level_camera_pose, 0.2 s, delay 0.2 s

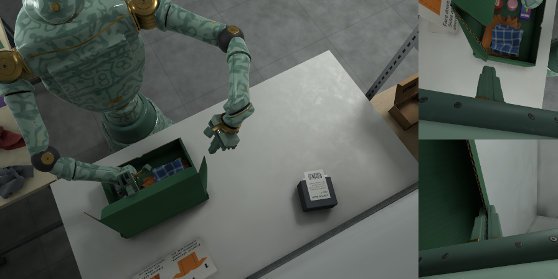R -302 1114 252, 35 -77 -53, -33 -63 70, 2. L -40 1100 404, -40 87 -30, -42 12 90, 0. Base. Camera 2210, -4 93 37, 100 5 0
R424779313535423447467437570002 L490775351460587470458512590000 B500500500

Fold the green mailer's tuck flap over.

R425780312531417455464445576004 L490775351460586470458511590000
